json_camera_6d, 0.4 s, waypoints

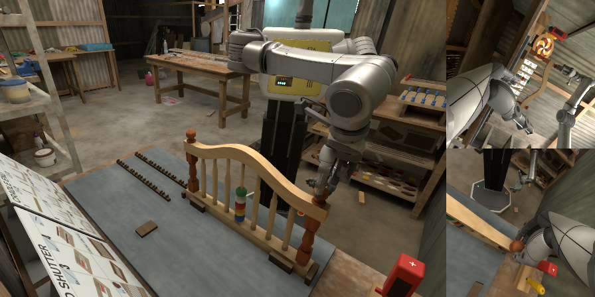R 223 92 539, -26 93 24, 64 -2 77, 27, tips 15 29 134, 26 72 135, 7 71 135, -11 46 60. L 398 82 1013, -59 -58 -55, 39 -81 43, 104, tips 9 10 133, 25 -112 135, 6 -113 135, -11 -113 131. Base. Camera 1395, 2 -87 -49
{"right": {"position": [0.223, 0.092, 0.539], "rotation": [-0.724, -0.357, 0.591, 0.639, -0.023, 0.769], "gripper": 0.027, "thumb": [0.015, 0.029, 0.134], "index": [0.026, 0.072, 0.135], "middle": [0.007, 0.071, 0.135], "ring": [-0.011, 0.046, 0.060]}, "left": {"position": [0.398, 0.082, 1.013], "rotation": [0.701, -0.039, -0.712, 0.395, -0.811, 0.433], "gripper": 0.104, "thumb": [0.009, 0.010, 0.133], "index": [0.025, -0.112, 0.135], "middle": [0.006, -0.113, 0.135], "ring": [-0.011, -0.113, 0.131]}, "base": [0.000, 0.000, 0.000]}

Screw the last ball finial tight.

{"right": {"position": [0.223, 0.092, 0.539], "rotation": [0.067, -0.488, 0.870, 0.932, 0.342, 0.121], "gripper": 0.011, "thumb": [0.015, 0.039, 0.132], "index": [0.025, 0.067, 0.134], "middle": [0.007, 0.066, 0.134], "ring": [-0.011, 0.046, 0.060]}, "left": {"position": [0.398, 0.082, 1.012], "rotation": [0.700, -0.039, -0.713, 0.394, -0.811, 0.432], "gripper": 0.104, "thumb": [0.009, 0.010, 0.133], "index": [0.025, -0.112, 0.135], "middle": [0.006, -0.113, 0.135], "ring": [-0.011, -0.113, 0.131]}, "base": [0.000, 0.000, 0.000]}
